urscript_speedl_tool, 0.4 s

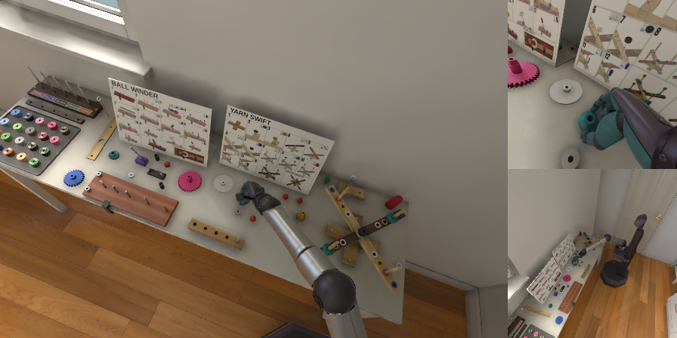R 54 1043 474, -39 92 3, 7 0 100, 25, tips 16 19 124, 15 74 125, 6 43 67, -10 41 60, -22 40 54. Base. Camera 1058, 9 86 50, 100 -10 0

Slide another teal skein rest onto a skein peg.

speedl(in_tool([0.034, 0.002, -0.101, 0.00, 0.00, 0.00]), a=5)
rq_move(227)
set_thumb([0.000, 0.000, 0.000])
set_index([0.000, 0.000, 0.000])
set_middle([0.000, 0.003, -0.001])
set_ring([-0.002, 0.002, -0.002])
set_little([0.000, 0.000, 0.000])
set_base([0.000, 0.000, 0.000])
